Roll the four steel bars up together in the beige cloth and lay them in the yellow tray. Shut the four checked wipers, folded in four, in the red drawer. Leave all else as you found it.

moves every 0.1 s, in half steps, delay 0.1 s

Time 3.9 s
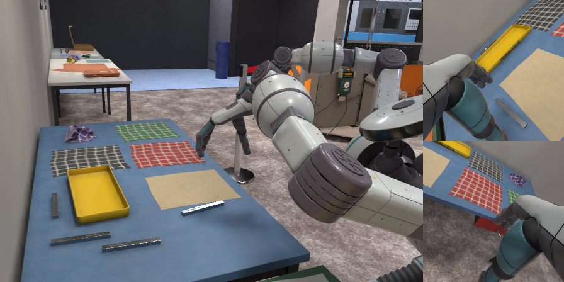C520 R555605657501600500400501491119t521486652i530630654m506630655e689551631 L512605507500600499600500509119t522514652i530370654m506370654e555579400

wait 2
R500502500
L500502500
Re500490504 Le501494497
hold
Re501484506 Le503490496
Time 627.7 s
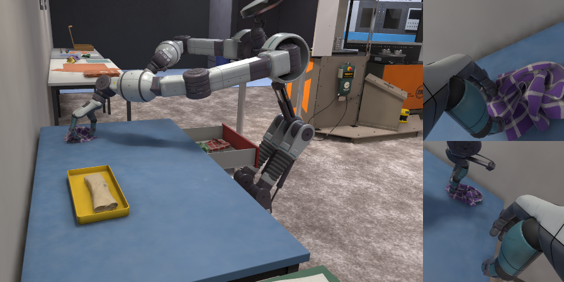C520 R404619730487599495408486464050t521523653i530593654m506594654e458555856 L356646654501600498579501562042t521474653i530411655m506411654e488578640

L494508496
L495510498
L497512499
L499512498e499498503
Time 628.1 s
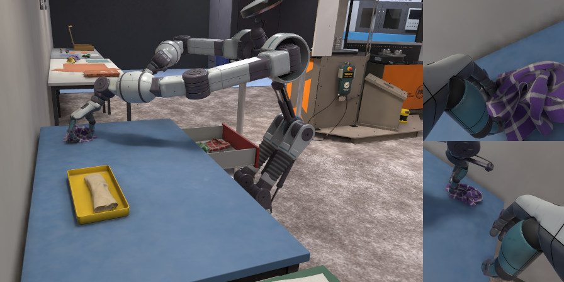C520 R404619730487599495408486464050t521523653i530593654m506594654e458555856 L355648653501600498579501562043t521474653i530411655m506411654e487579642

hold
Lt500499500
hold
hold
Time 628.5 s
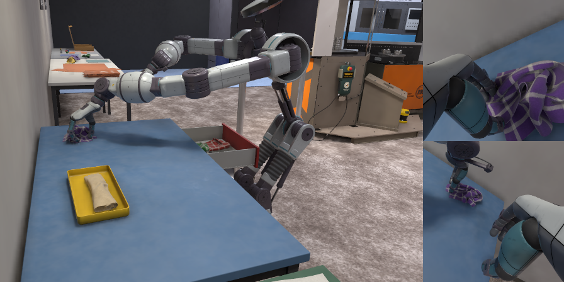C520 R404619730487599495408486464050t521523653i530593654m506594654e458555856 L355648653501600498579501562042t522474653i530411655m506411654e487578642

L499510498
hold
hold
Lt500499501
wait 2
Lt500498500
Lt500495500i500504500m500504500
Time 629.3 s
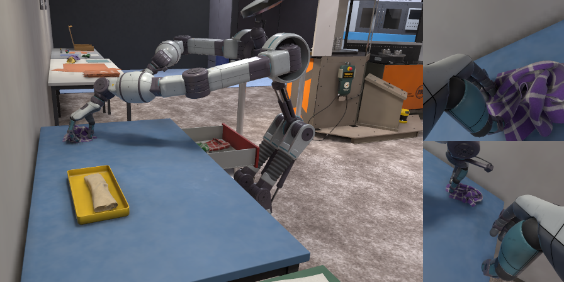C520 R405619730487599495408486464050t521523653i530593654m506594654e458555856 L355648653501600498579500562042t521473654i530411655m506411654e487578642

Lt500493499i500505500m500505500
Li500505500m500505500
Lt500494500i500505500m500505500
Lt500496500i500505500m500505500
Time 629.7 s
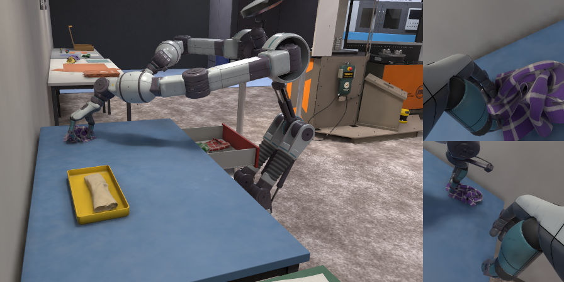C520 R405619730487599495408486464050t521523653i530593654m506594654e458555856 L354648653501600498579500562031t521468653i530416655m506417654e487578642

Lt500496500i500505500m500505500
Lt500495500i500505500m500505500
Lt500495500i500505500m500505500
Lt500495500i500505500m500505500
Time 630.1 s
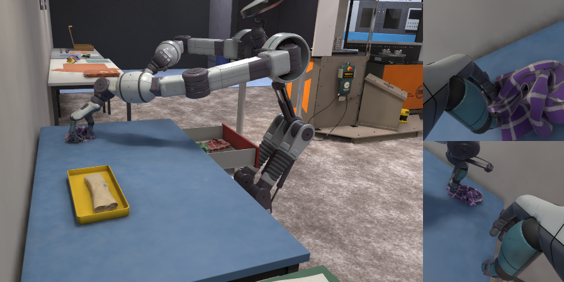C520 R405619730487599495408486464050t521523653i530593654m506594654e458555856 L355648653501600498579501562021t521464654i530422655m506423655e487578642

Lt500494500i500506500m500505500
Lt501494500i500506500m500505500
Lt501494500i500506500m500505500
Lt501493500i500506500m500505500
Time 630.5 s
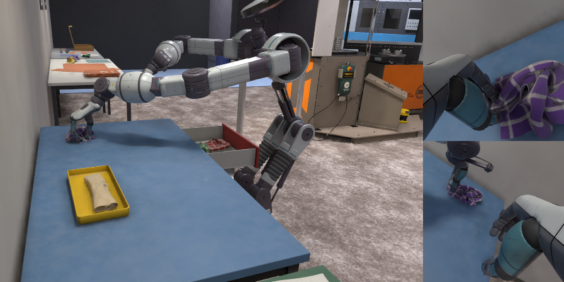C520 R405619730487599495408486464050t521523653i530593654m506594654e458555856 L355648653501600498579501562009t521459654i530429655m506429655e487578642

Lt500493500i500506500m500506500
Lt500495499i500507499m500506499
Lt501499499i500508499m500506500
Lt501496499i500505499m500501500
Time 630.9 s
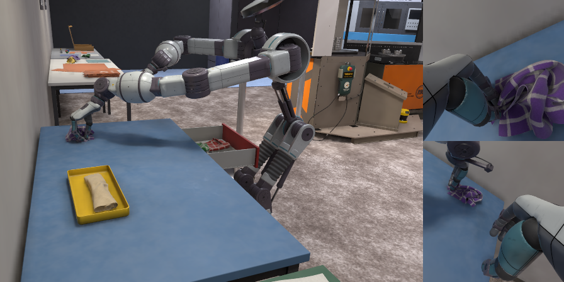C520 R405619730487599495408486464050t521523653i530593654m506594654e458555856 L354648653500600498579501562000t521456654i530435655m506437655e487578642

L502512499t502484495i499509496m500503498
Lt503472490i499516492m501506495
Lt505466486i499521490m501509495
hold
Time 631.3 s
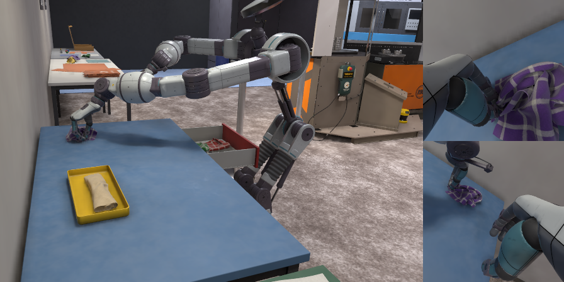C520 R405619730487599495408486464050t521523653i530593654m506594654e458555856 L355648653500600498579501562000t519450653i528436655m506438653e487578642

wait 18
L501506497
L501500497
L501496497
L499490498
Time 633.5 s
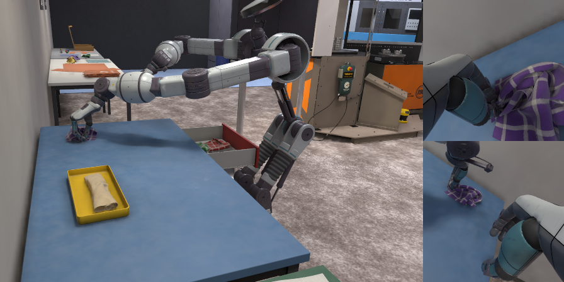C520 R404619730487599495408486464050t521523653i530593654m506594654e458555856 L355648652501600498579501562000t519450653i528436655m506438653e487578641

L501482497
L502476495
L501476493
L500476496
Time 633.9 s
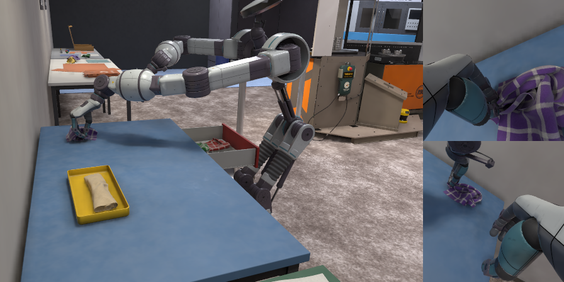C520 R404619730487599495408486464050t521523653i530593654m506594654e458555856 L355643651500600498579501562000t519450653i528436655m506438653e487576640

L500478496
L501480493
L502488495
hold
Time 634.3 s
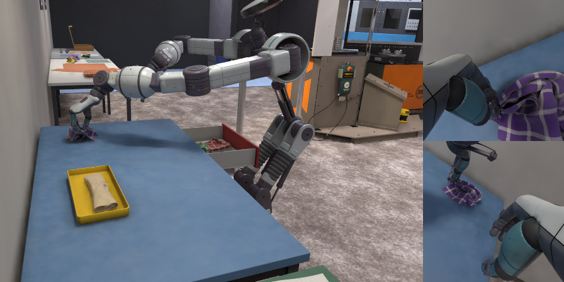C520 R404619730487599495408486464050t521523653i530593654m506594654e458555856 L355639650501600498579501562000t519450653i528436655m506438653e488574638

hold
hold
L504494485500502500500
L510486469500504500500
L512482459502506499500e517486461
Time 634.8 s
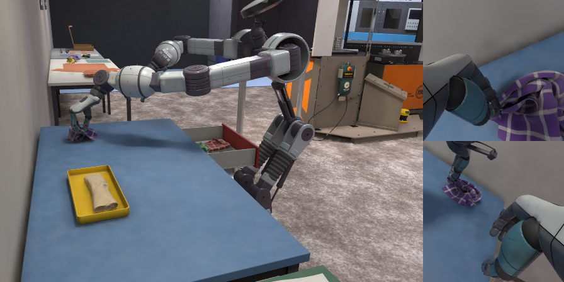C520 R404619730487599495408486464050t521523653i530593654m506594654e458555856 L356638648501600498579501561000t519450652i528436655m506438653e489574635

L512482459502506499500
L515486457500506500500
L519492456500506500500
L522498454502506499500
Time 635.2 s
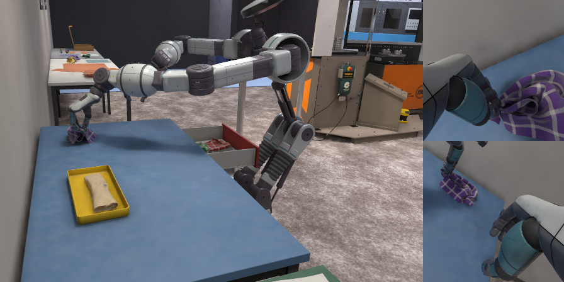C520 R404619730487599495408486464050t521523653i530593654m506594654e458555856 L359635639501600498582501557000t519450652i528436655m506438653e493572626

L523498451502506499500
L523498451500506500500
L523498451500506500500e530496457
L523498451502506499500e529494459
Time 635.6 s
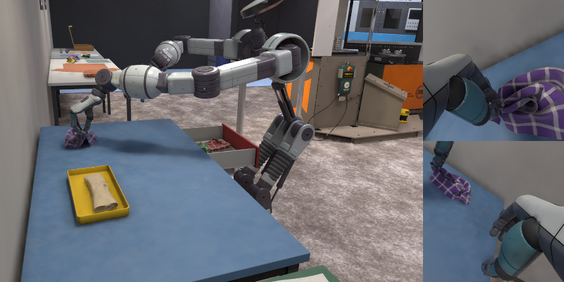C520 R404619730487599495408486464050t521523653i530593654m506594654e458555856 L365635628501600498585500553000t519450652i528436655m506439653e500572617

L523498451502506499500e530498461
L523498451500506500500e531500463
L523500456500506500500e528500467
L513498472
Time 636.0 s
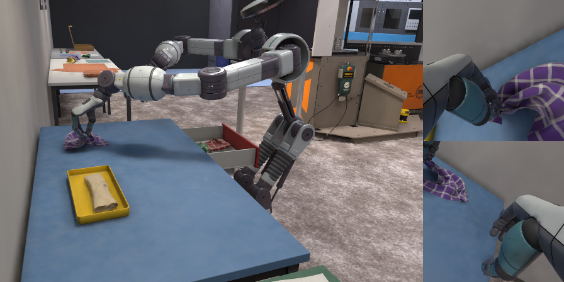C520 R404619730487599495408486464050t521523653i530593654m506594654e458555856 L370634619501600498587500550000t519450652i528436655m506439653e506572609

hold
hold
hold
L500500500
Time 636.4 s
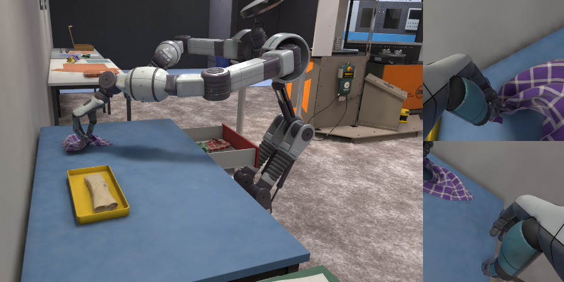C520 R404619730487599495408486464050t521523653i530593654m506594654e458555856 L371634617501600499587500549000t519450652i528436655m506439653e507572609

hold
L503494501
L504470509498502505500
L506446517496504511500
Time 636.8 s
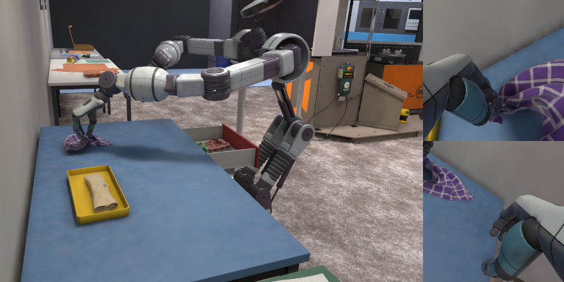C520 R404619730487599495408486464050t521523653i530593654m506594654e458555856 L371633617501600499587500549000t519450652i528436655m506439653e508571607

L509434518495506513500
L509434518496506511500e517472476
L509436518496504511500
L507436519496504511500
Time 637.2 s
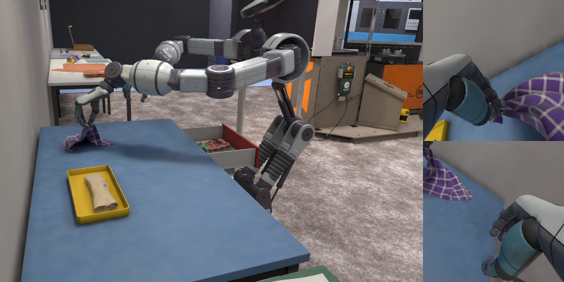C520 R404619730487599495408486464050t521523653i530593654m506594654e458555856 L372619621491599495589510545000t519450652i528436655m506439653e512566602

L509434520496506511500
L512426521495506513500e517474481
L513424523495506513500e517470481
L513424523494506512500e515472484
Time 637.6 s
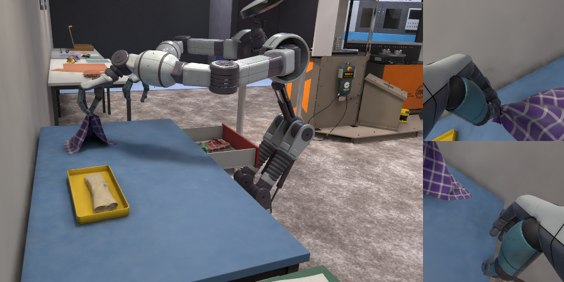C520 R404619730487599495408486464050t521523653i530593654m506594654e458555856 L374604625481598492589520541000t519449652i528436655m506439653e516561598

L513428523494506512500e514478487
L511424523495506513500e515476486
L513428523497506512500i500520491e514476487
L514430520496504511500e511478490
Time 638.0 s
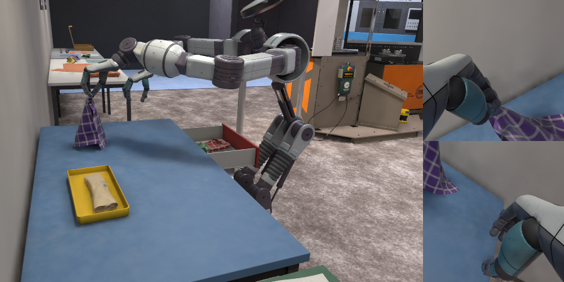C520 R404619730487599495408486464050t521523653i530593654m506594654e458555856 L376588630472595489588530536000t518447652i528438654m506439653e519556595

L510428517494502512500e510478493
L509434514495502513500e508478494
L509438509495500513500e508480494
L508436507495500513500t505475489i497516492e506480495
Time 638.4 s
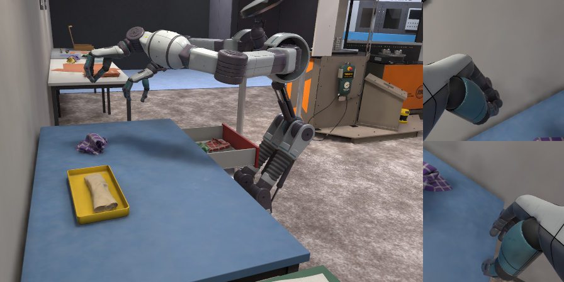C520 R404619730487599495408486464050t521523653i530593654m506594654e458555856 L378571634462591485585541533000t519446651i531439654m506439653e521551594

L509436509495500513500e506482495
L508436507495500513500e506482495
L509434509495500513500t505478490i500516492m500506497e504478498
L506442508496500511500t504485493i501511494m500503498
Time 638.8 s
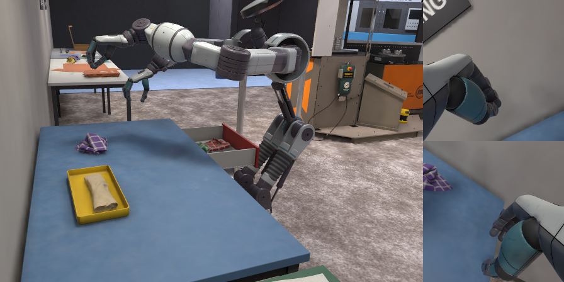C520 R404619730487599495408486464050t521523653i530593654m506594654e458555856 L380557635453586482580551532000t519446651i530438654m506438653e522547593

L503464507t503492496i500506497m499501499
L501492502t501500499i498500500m500498501
Lt501504501i499498501m499497502
L499500498t501503501
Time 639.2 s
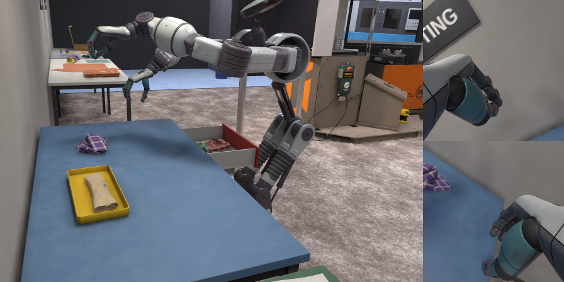C520 R404619730487599495408486464050t521523653i530593654m506594654e458555856 L380552636451585481579553531000t519447651i532437654m505437653e523546593

hold
Lt501501500
Lt501495498i500504499m501502499
L501500502t503483493i499512495m501506497
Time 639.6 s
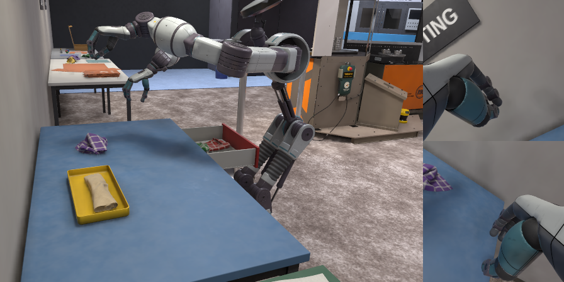C520 R404619730487599495408486464050t521523653i530593654m506594654e458555856 L380552636451585481579553531000t519449651i531436655m505435655e523546593

Lt504473488i498518492m502510495
Lt503482492i499512494m501507496
Lt502491496i497505497m501503498
Lt501501500i496497501m500501499
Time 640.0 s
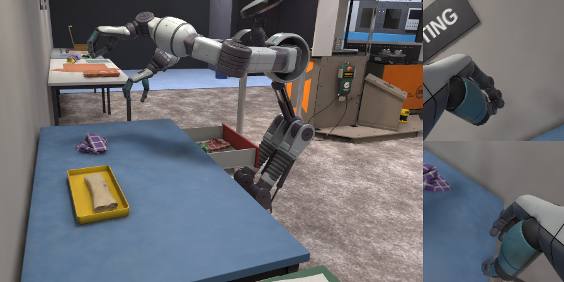C520 R404619730487599495408486464050t521523653i530593654m506594654e458555856 L380552636451585481579553531000t519442649i534441652m505436654e523546593

Lt500508503i498494503m500499501
Lt501508502
Lt501507502
hold
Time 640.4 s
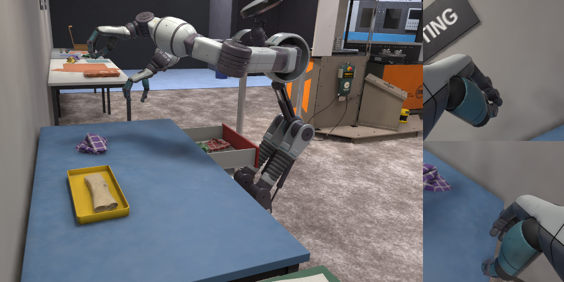C520 R404619730487599495408486464050t521523653i530593654m506594654e458555856 L380552636451585481579553531000t519449651i532435655m505435655e523546593

Lt501496499i500504498m500502499
L499512498501506497500t501498500i499501499m500499500
L499536498499518489500t501511502i500488502m500487501
L498554496500526482500t500527503i501473503m500473502
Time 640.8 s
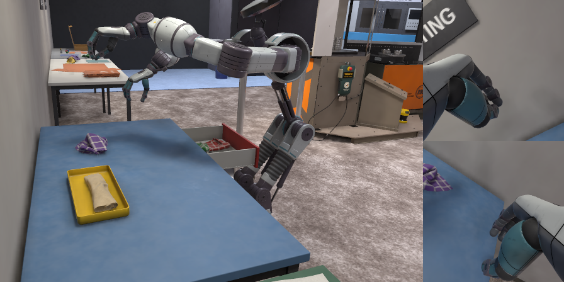C520 R404619730487599495408486464050t521523653i530593654m506594654e458555856 L380555636453587484583550526000t520450651i532433655m505432655e524547592

L497556495502528481500t500529501i500472500m501479500e515508489
L497556495504528480500t500520500i499481499m501485499e513506490
L498556496504530480500i498492498m500492499e506508495
L496558497502530481500t501503500e500510500
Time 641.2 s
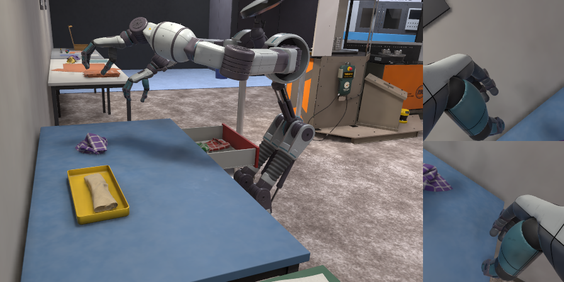C520 R404619730487599495408486464050t521523653i530593654m506594654e458555856 L380568636464593494593536508051t520479653i531406656m506408655e525549590

L496554497502528481500t501500500
L497562499504528480500
L496558500502528481500t501499501i499501500
L496556500499530485500
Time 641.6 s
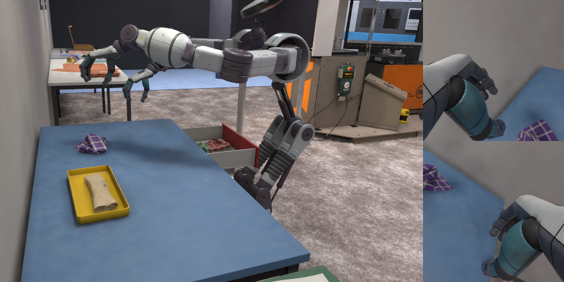C520 R404619730487599495408486464050t521523653i530593654m506594654e458555856 L380581636477597502597523488053t521479653i530405655m505406655e523552592

L496554502498532487500m501500499
L496552502498532490500
L497552504496532491500e477520517
L497554504496532491500
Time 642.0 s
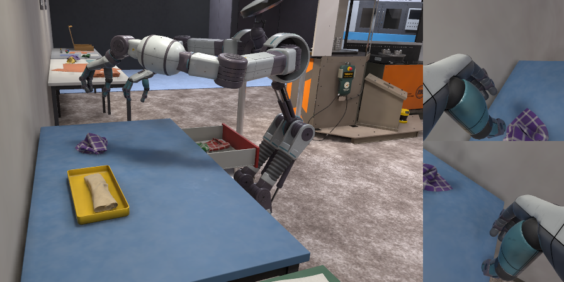C520 R404619730487599495408486464050t521523653i530593654m506594654e458555856 L380593637486599504592515465052t521478654i530406655m506406654e519557595

L495552504496532491500
L495552504496532491500
L497554504494532492500
L497554504494532492500
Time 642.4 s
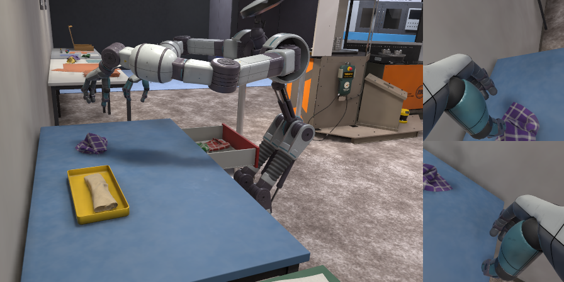C520 R404619730487599495408486464050t521523653i530593654m506594654e458555856 L379605638494600503580507441052t521478654i530406655m506406654e513563601

L495554504496532491500
L495554504496532491500e462512545
L498556505495532494500
L498558505496532495500
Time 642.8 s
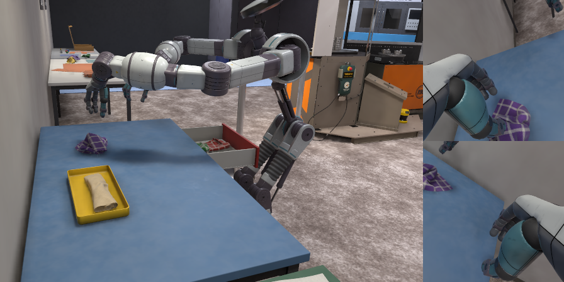C520 R404619730487599495408486464050t521523653i530593654m506594654e458555856 L379616638499600501566502425052t521478654i530406655m506406654e505567610

L498564505498534496500
L496566506499534498500
L496568506498534501500
L498550505498526501500
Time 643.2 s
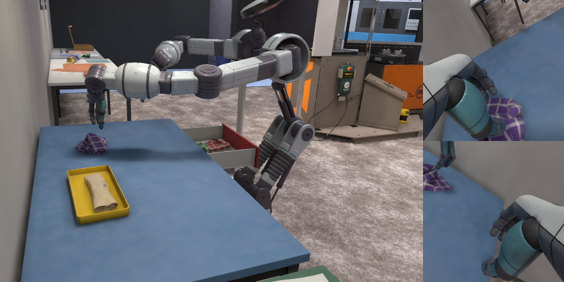C520 R404619730487599495408486464050t521523653i530593654m506594654e458555856 L378630639500600501544501410052t521478654i530406655m506406654e496573622

L502524504
L503504501499502498500
L501500497
hold
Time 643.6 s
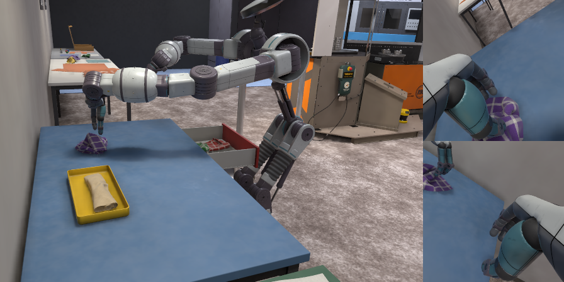C520 R404619730487599495408486464050t521523653i530593654m506594654e458555856 L378633640500600501540500408052t521478654i530406655m506406654e494574626

hold
L498516501
L499532498
L499542498
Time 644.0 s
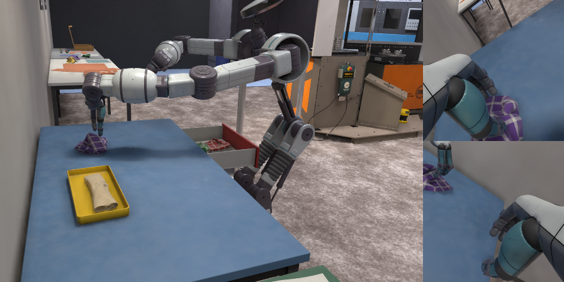C520 R404619730487599495408486464050t521523653i530593654m506594654e458555856 L378636640501600500539500408052t521478654i530406655m506406654e494575627

L496538497
L497536499
L499532498
L500524500
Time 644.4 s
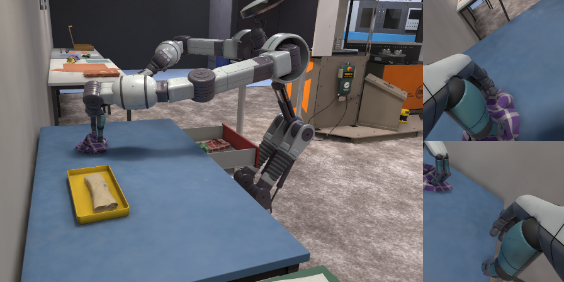C520 R404619730487599495408486464050t521523653i530593654m506594654e458555856 L378644639500600501540500408052t521478654i530406655m506406654e492579630

L500516500e501500502
L500512500e501496502
L501510497
hold
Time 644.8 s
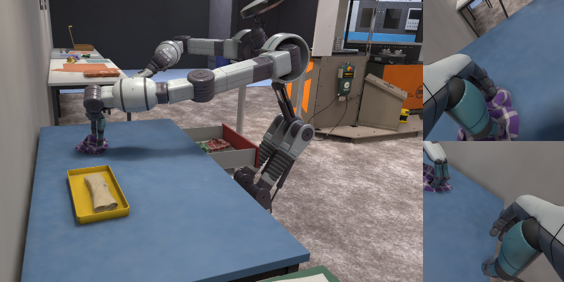C520 R404619730487599495408486464050t521523653i530593654m506594654e458555856 L378647639500600500540500408052t521478654i530406655m506406654e492579631

L500504500
hold
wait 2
Lt500496500i500505500m500503501
Lt500494500i500506500m500504501
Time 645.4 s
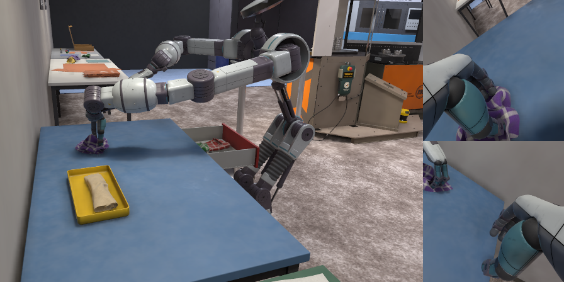C520 R404619730487599495408486464050t521523653i530593654m506594654e458555856 L378648639500600500540500408051t521478654i530407655m506406654e492579631

Li500506499m500505500
Lt500495500i500507500m500506500
Lt500495500m500506500
Lt500495500i500505500m500505500
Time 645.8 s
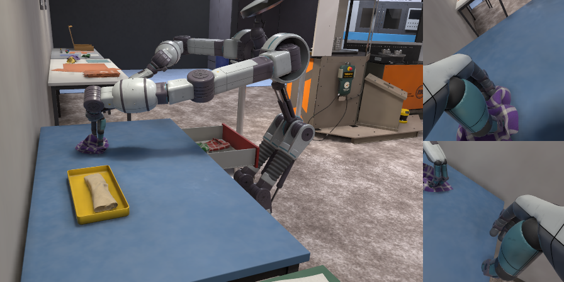C520 R404619730487599495408486464050t521523653i530593654m506594654e458555856 L378648639500600500540500408036t521471654i530416655m506413655e492579631

Lt500495500i500506500m500506500
Lt500494500i500506500m500506500
Lt500494500i500506500m500506500
Lt500494500i500506500m500506500
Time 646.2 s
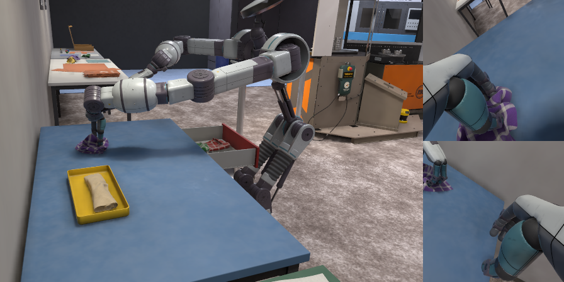C520 R404619730487599495408486464050t521523653i530593654m506594654e458555856 L378648639500600500540500408023t521465654i530423655m506421655e492579631

Lt500494500i500506500m500506500
Lt500493500i500507500m500506500
Lt500493499i500507499m500506499
Lt500493499i500507499m500506499
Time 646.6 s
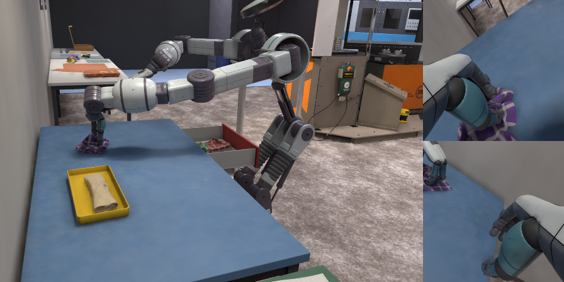C520 R404619730487599495408486464050t521523653i530593654m506594654e458555856 L378647639500600500540500408009t521458654i530430655m506428655e492579631

Lt500493500i500507500m500506500
Lt500494500
Lt500498499i500507499m500505500
Lm500507499
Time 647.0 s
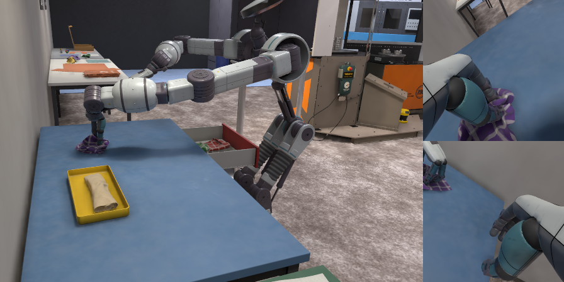C520 R404619730487599495408486464050t521523653i530593654m506594654e458555856 L378647639500600500540500408004t521458655i530435656m506433655e492579631

hold
Lt501488497i500507497m500502498
Lt502475493i499514495m500505497
Lt504465487i498521491m500508495
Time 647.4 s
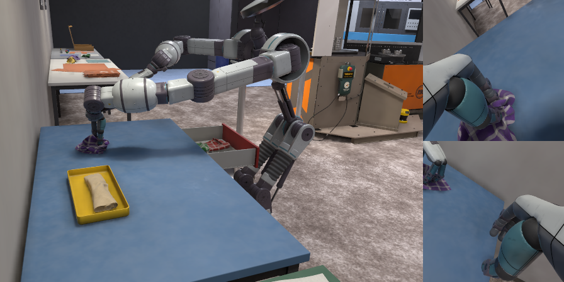C520 R404619730487599495408486464050t521523653i530593654m506594654e458555856 L378647639500600500540500408002t521458654i530436655m506435655e492579631

Lt504463485i498524489m501510494
Lm501511494
Lm501510495
hold
hold
